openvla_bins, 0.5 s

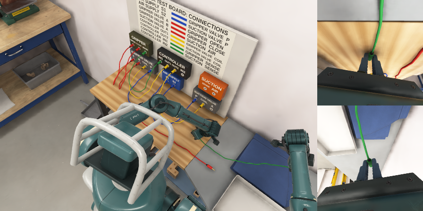R 563 262 858, 44 72 54, 53 -69 49, 13. L 206 152 1238, -27 18 95, -83 45 -32, 13. Base. Camera 1105, -1 -59 -81

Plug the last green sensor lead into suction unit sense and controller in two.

98 98 148 137 115 101 1 123 101 106 129 138 142 0 128 128 128
